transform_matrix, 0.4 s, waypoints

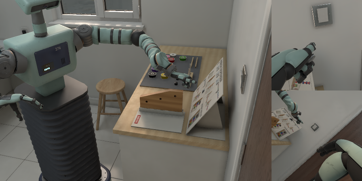R 396 -308 339, 35 36 -86, 61 61 51, 81, tips 13 -10 103, 18 89 104, 3 90 105. L 710 267 266, 53 -39 -75, -77 -60 -22, 0, tips 46 -84 65, 19 -39 47, 4 -38 45. Base. Camera 1229 -608 875, -60 62 -51, 74 67 -5
right matrix: -0.706 0.612 0.355 0.396 0.708 0.608 0.360 -0.308 0.005 0.506 -0.863 0.339; gripper: 0.081; thumb: 0.013 -0.010 0.103; index: 0.018 0.089 0.104; middle: 0.003 0.090 0.105
left matrix: 0.368 -0.766 0.527 0.710 -0.695 -0.603 -0.392 0.267 0.618 -0.222 -0.754 0.266; gripper: 0.000; thumb: 0.046 -0.084 0.065; index: 0.019 -0.039 0.047; middle: 0.004 -0.038 0.045
base: 0.000 0.000 0.000

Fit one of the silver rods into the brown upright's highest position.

right matrix: -0.706 0.614 0.352 0.398 0.708 0.611 0.354 -0.301 0.002 0.500 -0.866 0.340
left matrix: 0.369 -0.767 0.525 0.712 -0.691 -0.604 -0.397 0.274 0.622 -0.216 -0.753 0.262; index: 0.019 -0.041 0.046; middle: 0.004 -0.041 0.044
base: -0.002 -0.008 -0.017
